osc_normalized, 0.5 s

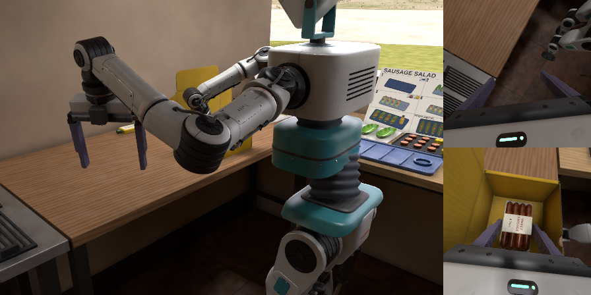R 502 -88 21, -3 -55 -84, -100 5 0, 85. L 286 535 202, 11 -14 -98, -79 -61 0, 128. Base. Camera -442 981 550, 62 -70 -36, -75 -66 0

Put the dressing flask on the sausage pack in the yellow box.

[-0.001, 0.002, 0.055, 0.000, 0.000, 0.000, -0.55, 0.066, 0.066, -0.050, 0.010, -0.010, 0.028, -1.00, 0.000, 0.000, 0.000]
